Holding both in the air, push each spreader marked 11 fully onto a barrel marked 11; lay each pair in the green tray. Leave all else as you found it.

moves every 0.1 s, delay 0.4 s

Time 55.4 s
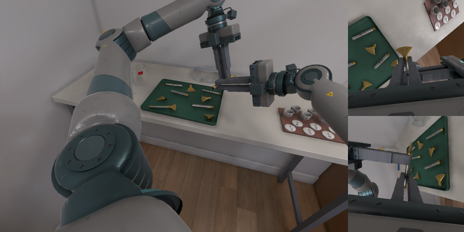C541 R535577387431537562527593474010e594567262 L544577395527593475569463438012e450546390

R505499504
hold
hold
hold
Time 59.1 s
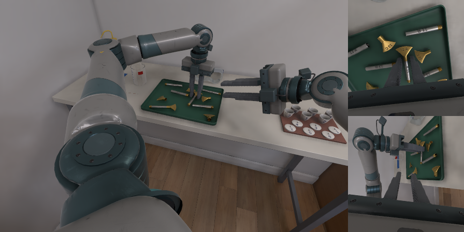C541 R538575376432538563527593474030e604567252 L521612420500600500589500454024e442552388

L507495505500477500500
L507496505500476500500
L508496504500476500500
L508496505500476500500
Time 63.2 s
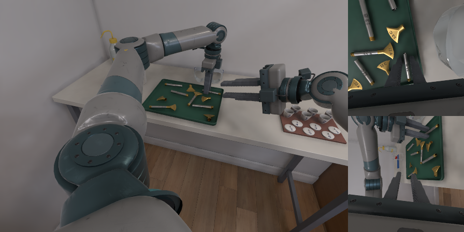C541 R538575376432538563527593474030e604567252 L537614432500600500542500591024e461552392

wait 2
L500494499
L500488498500501500500
L500482496500504499500
L500479492499508499500
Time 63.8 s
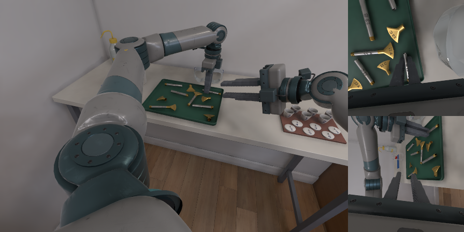C541 R538576376432538563527593474030e604567252 L537614432500600500542500591010e461552392

L499480488499513498500e496493499
L499481484498517497500
L500483482498520496500
L500485479497522496500
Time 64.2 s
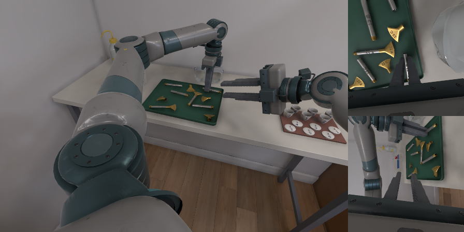C541 R538576376432538563527593474030e604567252 L537610431501600500546500589010e461551392

L500486479498523495500
L500486479498524495500
L500486479498524495500
L500486479498523495500
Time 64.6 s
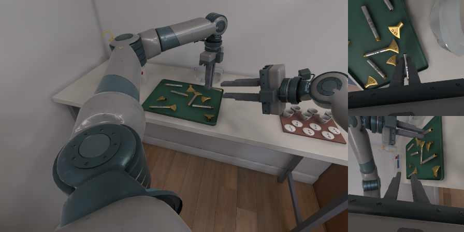C541 R538576376432538563527593474030e604567252 L537604426504600497564500577010e458550391

L501486479498523495500
L500486479499523495500
L500486479499523494500
L500486478499523494500
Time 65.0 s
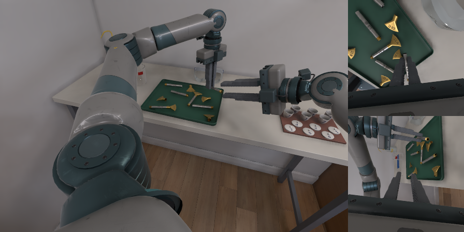C541 R538576376432538563527593474030e604567252 L537600419509599493583497556010e454550391

L500486478499523493500
L500486478500523494500
L500486479500523493500
L500486479500523493500
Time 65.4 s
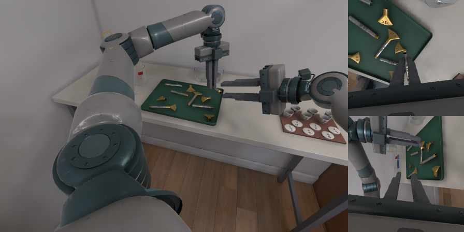C541 R538576376432538563527593474030e604567252 L537596412513599489594491532010e451549390

L500486479501523493500
L500486479501523493500
L500486479501523492500
L500486479501523492500
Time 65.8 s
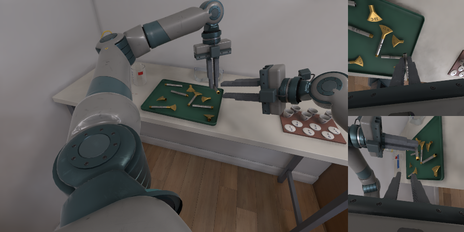C541 R538576376432538563527593474030e604567252 L538592406517598486598484508010e449549390

L500486479502523492500
L500486479502522492500
L500486479502522492500
L500486479502522491500
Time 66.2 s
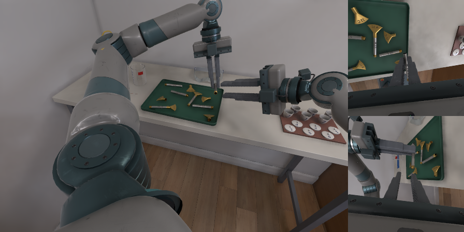C541 R538576376432538563527593474030e604567252 L538587399521596481594475478010e446549389

L500487480502520492500
L500489482502518492500
L500491486502513494500
L500493490501509496500
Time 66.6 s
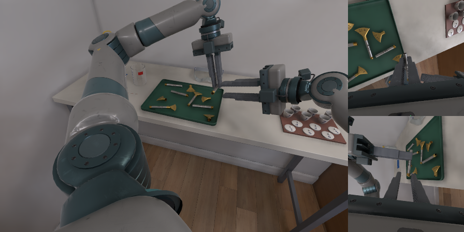C541 R538576376432538563527593474030e604567252 L538583392525594478582467453010e444549388

L500496494500505498500
L500497497
hold
hold
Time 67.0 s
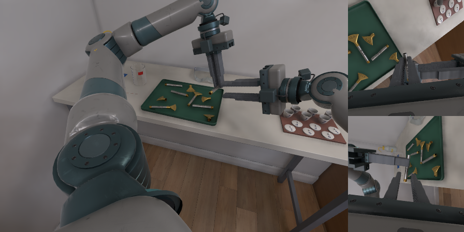C541 R538576376432538563527593474030e604567252 L538580388528593475571463440010e442549388

hold
R496500502
R493502506
R488505510
R486506511
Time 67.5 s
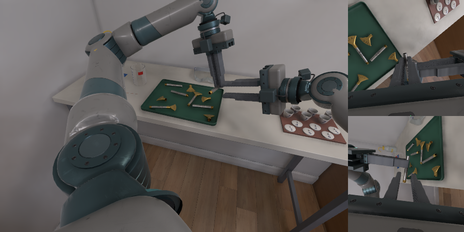C541 R538576376432538563527593474030e604567252 L538580387528592474568462438010e442549388

R486505510
R489504509
R492503506
hold
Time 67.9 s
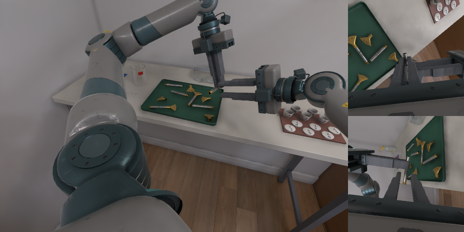C541 R535577379432538563527593474030e601568256 L538580387528592474568462438010e442549388

R498500500
hold
R499499499500499500470
hold
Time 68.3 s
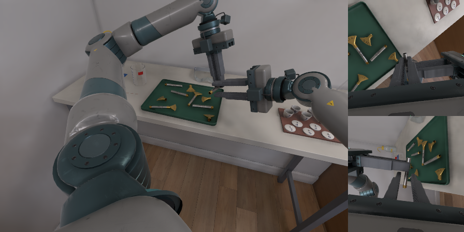C541 R532579382432538563527593474030e598568258 L538580387528592474568462438010e442549388

hold
hold
hold
hold
L500499498501500500514
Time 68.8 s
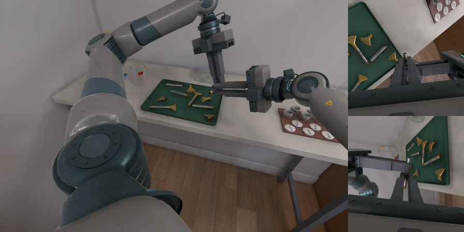C541 R532579382432538562528593474010e598569259 L538580387528592474568462438010e442549388

hold
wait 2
L498496500
L497491501
L495487503499498501500
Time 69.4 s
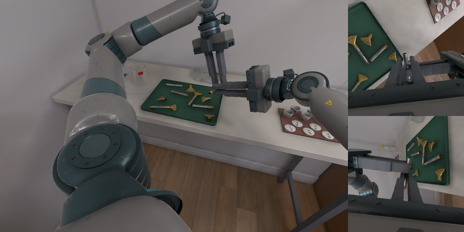C541 R532579382432538562528593474010e598569259 L538580387528593475569462438024e442549388

L494486505499494502500
R502499497 L494490507498489503500
R506499495 L494496509498485505500
R511498494 L495502509497481506500
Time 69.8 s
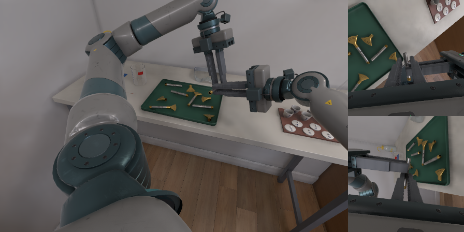C541 R532579382432538562528593474010e598569259 L537578388528593475569462438024e442549388

R515498492 L496506509496479507500
R515498492 L497509509496478507500
R513499493e504502497 L496510509497477506500e497498499
R508499495e502503497 L496510509497477506500
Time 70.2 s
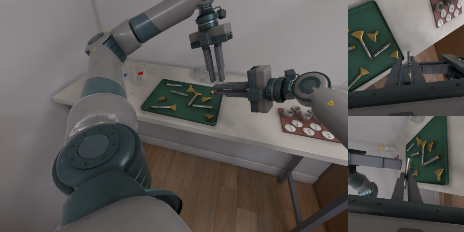C541 R533579382432538562528593474010e599569257 L536576391527593477579464451024e442548388

Re500502499 L496509509497477506500
L496509509497477506500
L497510509497476506500
L496510509497476506500
